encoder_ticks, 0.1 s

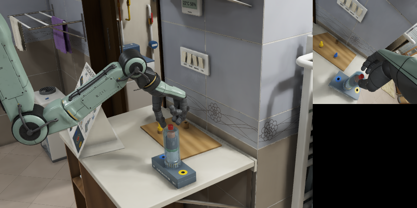R joints 17 4 117 10 -85 -15, 561 -90 213, 0 0 -100, 100 1 0, 30, tips 20 32 149, 31 81 150, 8 81 150, -14 48 79. Torso joints 838. Base. Camera 6 -1056 753, 43 81 -39, 87 -49 -7
2243,2090,3383,2167,1078,1878,30,20,32,149,31,81,150,8,81,150,-14,48,79,838,0,0,2048

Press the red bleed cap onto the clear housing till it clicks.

2243,2082,3372,2168,1096,1875,30,19,31,148,31,81,150,8,82,150,-14,48,79,838,0,0,2048
